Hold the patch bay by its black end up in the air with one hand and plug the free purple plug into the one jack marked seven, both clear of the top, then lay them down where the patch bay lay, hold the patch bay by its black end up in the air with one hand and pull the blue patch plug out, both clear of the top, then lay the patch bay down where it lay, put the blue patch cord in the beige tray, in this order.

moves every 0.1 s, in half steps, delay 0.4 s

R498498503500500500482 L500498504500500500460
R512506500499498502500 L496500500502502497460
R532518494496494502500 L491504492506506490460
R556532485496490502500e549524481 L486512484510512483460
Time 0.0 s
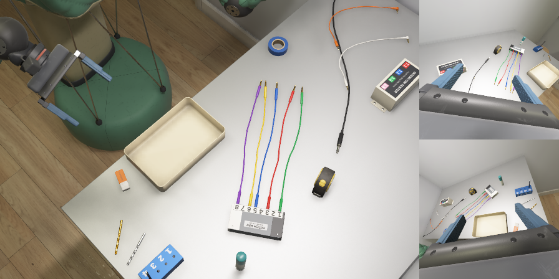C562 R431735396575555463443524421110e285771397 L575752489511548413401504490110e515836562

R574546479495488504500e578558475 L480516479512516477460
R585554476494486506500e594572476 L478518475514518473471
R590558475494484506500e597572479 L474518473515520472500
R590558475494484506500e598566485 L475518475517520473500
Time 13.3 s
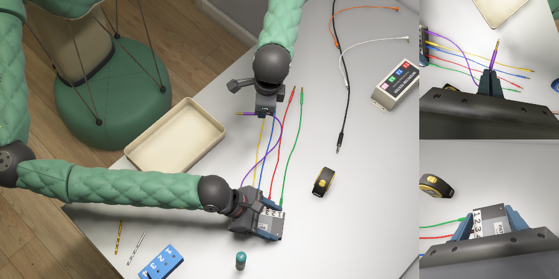C562 R535817353576564485481500402070e368780383 L526791419496600497504503600004e546752546

R500446512500506500500 L500492484496464502500
R501446514500512500500 L500494484495464504500
R500448516500516500500 L500492481497462505500
R500456519501520503500 L501494482497462505500
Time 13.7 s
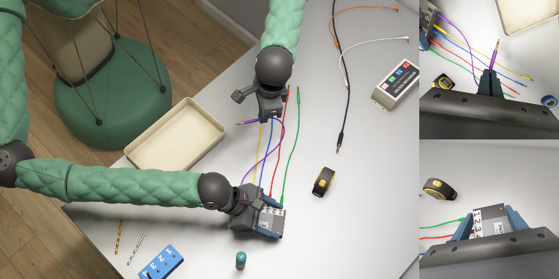C562 R536813353575564485481500402070e369779383 L527790416495600493479506598004e546752545

R501460517502522501500 L500498484497464505500
R502464515500520500500 L502500485496464507500e488506477
R501472514500514500500 L502498485498462508500e487506476
R499482509500508500500 L500496484498462508500
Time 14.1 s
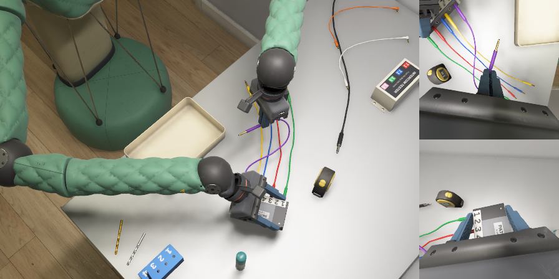C562 R536803356574564478471500404070e369775382 L527790411494599489453506588004e545753543

L499498483498462508500
L500500481496464507500
L501502482496464507500
L503508480499464506500
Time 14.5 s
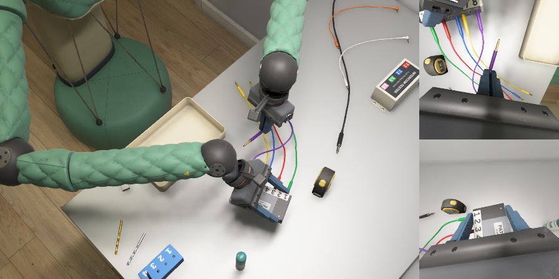C562 R536797358570564469460500409070e371774382 L528790407492599486431505572004e543754541

L501516479499468506500
L496526479498480503500
L496532484e482516472
L496522491e485510479
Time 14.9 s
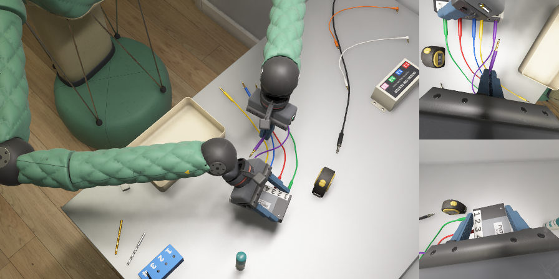C562 R536797358570564468459500409070e371774382 L528791403491598482414502551004e542756539

R500494504
L500496504
hold
hold
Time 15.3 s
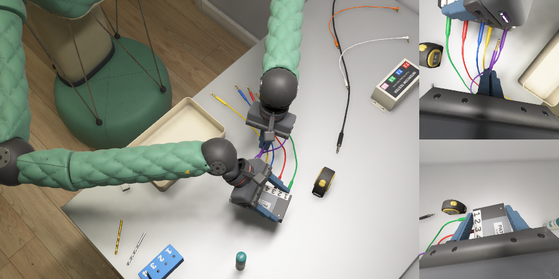C562 R536797358570564468459500409070e371774382 L527797398492598480409500540004e540759535

hold
hold
hold
R498494503 L501496503500498500500
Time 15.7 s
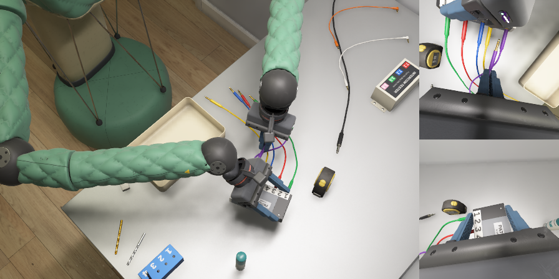C562 R536797359570564468459500409070e371773382 L527797398492598480409500540004e540759535

hold
hold
hold
hold
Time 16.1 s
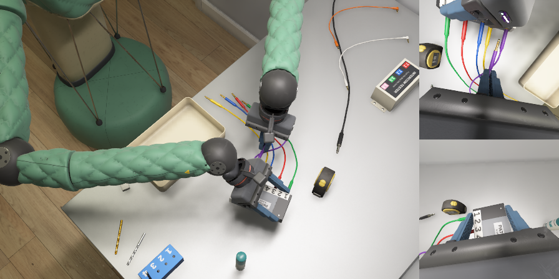C562 R536797358570564468459500409070e371774382 L527797398492598480409500540004e540759535

hold
hold
hold
hold
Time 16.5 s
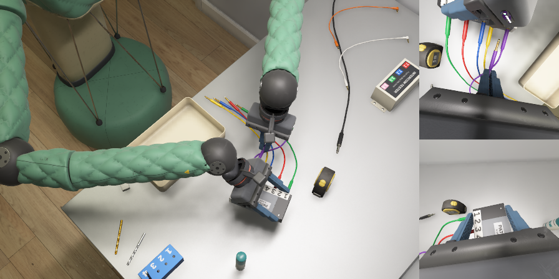C562 R536797358570564469459500409070e371773382 L528797398492598480408500540004e540759535

hold
hold
hold
hold
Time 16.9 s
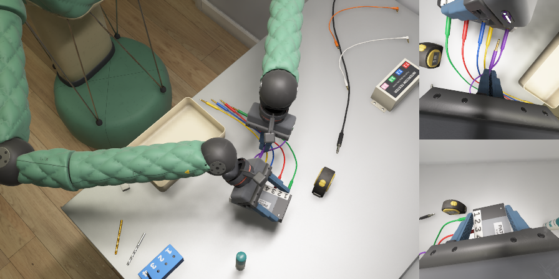C562 R536797358570564469459500409070e371773382 L528797398492598480408500540004e540759535

L496502495500498500500
L494506487500494500500
L493508484500492500500
L492504486
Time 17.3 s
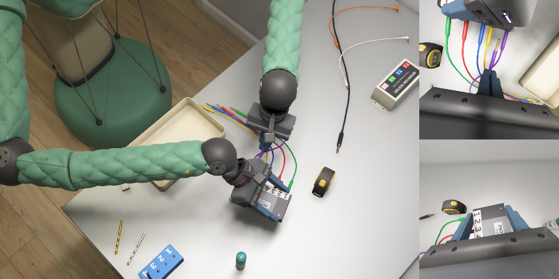C562 R536797358570564469459500409070e371773382 L528797398492598480408500540004e540759535

L493500489501498498500
L495496490
L494494491
L494496491
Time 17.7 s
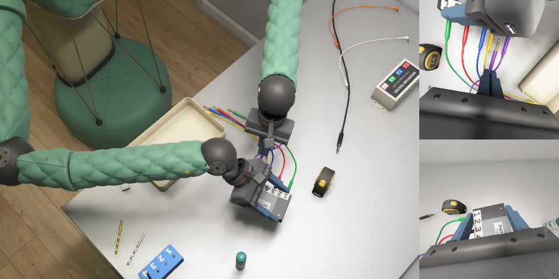C562 R536797358570564469459500409070e371773382 L527799395492598480407500536004e538760533

L495496492
L494498494
L497496498
hold
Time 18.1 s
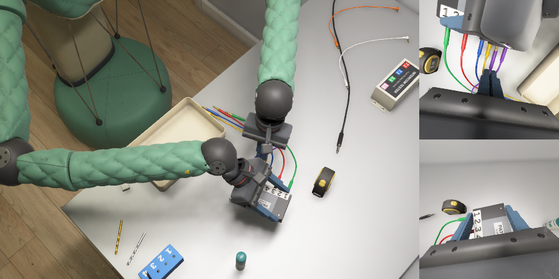C562 R536797358570564469459500409070e371773382 L526799393493598481407500536004e536759530

hold
hold
hold
L499498502
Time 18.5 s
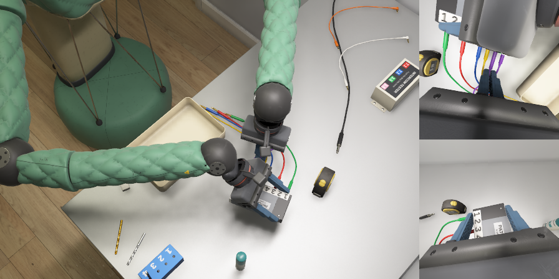C562 R536797358570564469459500409070e371773382 L525799391493598481407500536004e535759528

hold
L498496499
L496496495
L494496491
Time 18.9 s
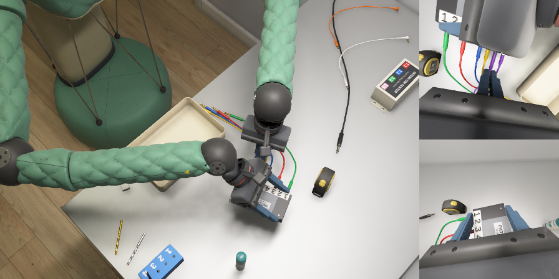C562 R536797358570564469459500409070e371773382 L525799391493598481407500536004e535759528

L490496489
L487496487497498501500
L486496489
L487496490
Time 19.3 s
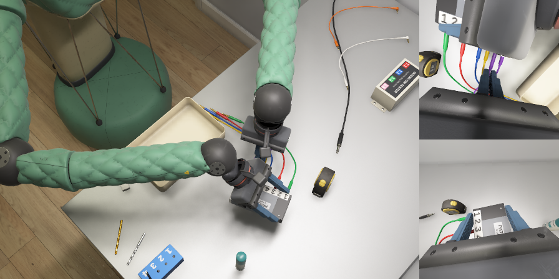C562 R536797358571564469460500408070e371773382 L524800390493598482407500536004e534759527

L487494490
L488494488
L488494488
hold
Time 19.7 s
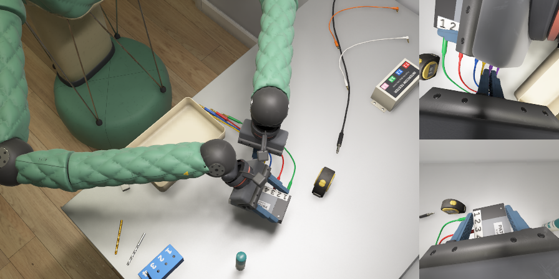C562 R536797358571564469461499408070e371773382 L523800388493598481406500535004e533759526

hold
L499494497
L503494502
L507494504
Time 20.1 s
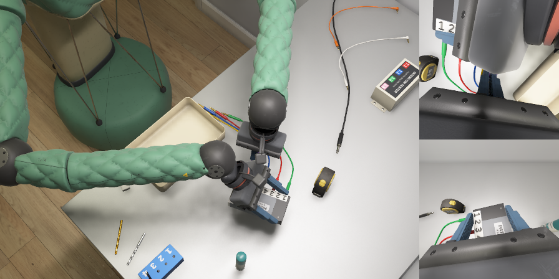C562 R536797357571564470462499408070e370773382 L522800387493598482406500535004e532759524

L508496507
L506494506
hold
L502494501
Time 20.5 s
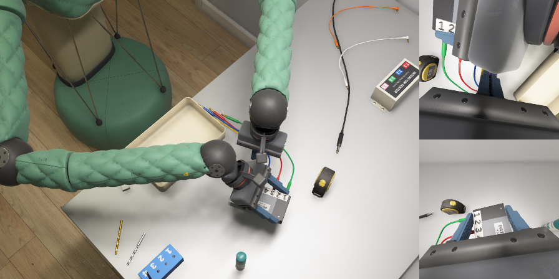C562 R536797357571564469460499408070e371773382 L522800388493598482407500536004e532759524

hold
hold
hold
hold
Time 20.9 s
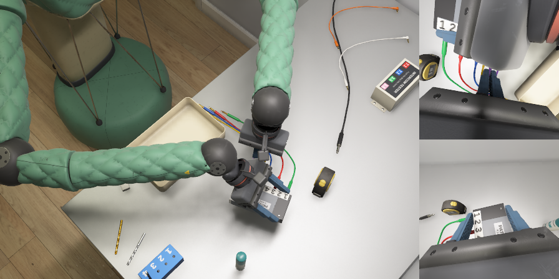C562 R536797358570564469459500409070e371773382 L523800389493598481407500536004e533760526

hold
hold
hold
hold
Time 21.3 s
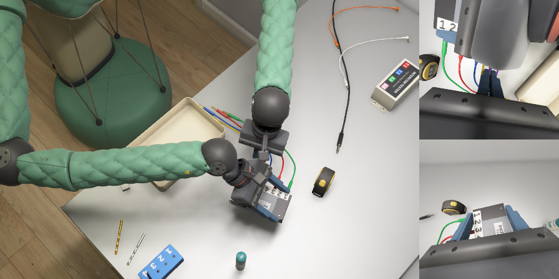C562 R536797358570564468459500409070e371773382 L523800389493598481407500536004e533760526

hold
hold
hold
hold
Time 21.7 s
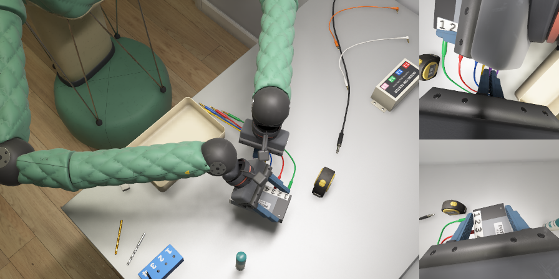C562 R536797358570564468459500409070e371773382 L523800389493598481407500536004e533760526

hold
hold
hold
hold
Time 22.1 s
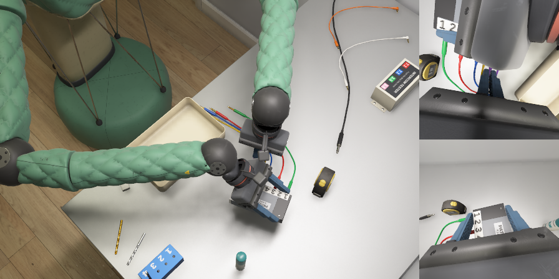C562 R536797358570564468459500409070e371773382 L523800389493598481407500536004e533760526

hold
hold
hold
hold
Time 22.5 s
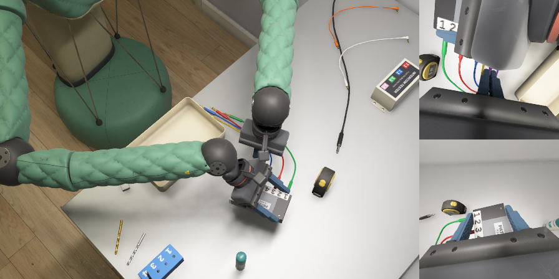C562 R536797358570564468459500409070e371773382 L523800389493598481407500536004e533760526

hold
hold
hold
hold
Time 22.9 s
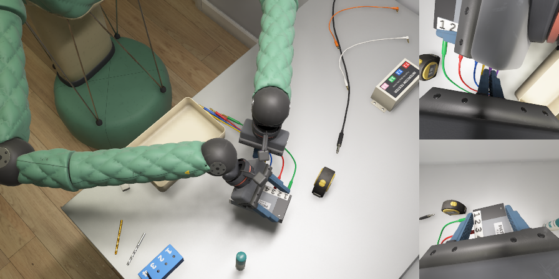C562 R536797358570564468459500409070e371773382 L523800389493598481407500536004e533760526

hold
hold
hold
hold
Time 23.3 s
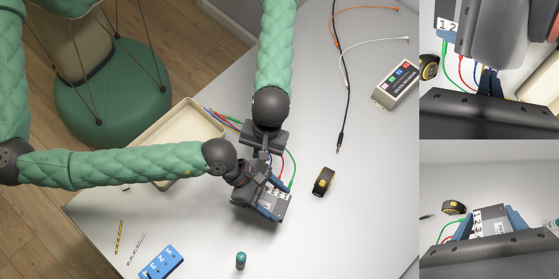C562 R536797358570564468459500409070e371773382 L523800389493598481407500536004e533760526

hold
hold
hold
hold
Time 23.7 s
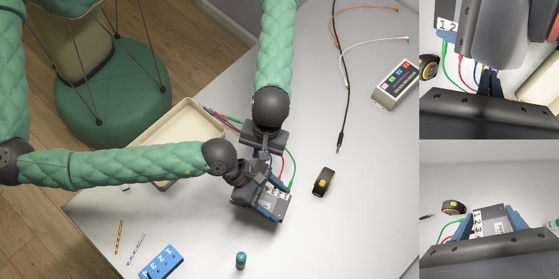C562 R536797358570564468459500409070e371773382 L523800389493598481407500536004e533760526

hold
hold
hold
hold
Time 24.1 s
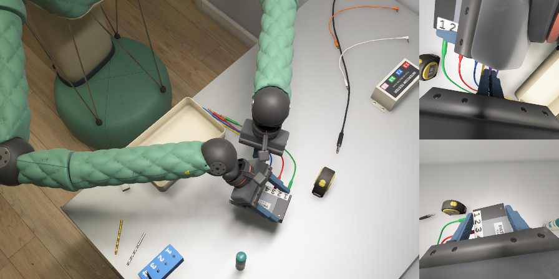C562 R536797358570564468459500409070e371773382 L523800389493598481407500536004e533760526

hold
hold
hold
hold
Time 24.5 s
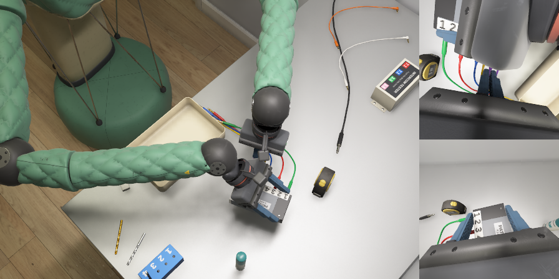C562 R536797358570564468459500409070e371773382 L523800389493598481407500536004e533760526

hold
hold
hold
hold
